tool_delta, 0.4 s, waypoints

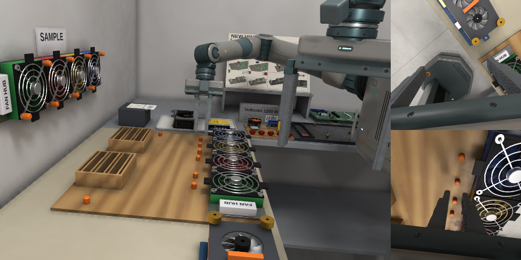R 38 310 996, -3 94 -34, 100 0 -7, 25. L 216 159 447, 0 100 0, -83 0 55, 128. Base. Camera 385, 2 30 95, 100 -6 0

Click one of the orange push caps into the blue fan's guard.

R519500544 L500500500 B500500500
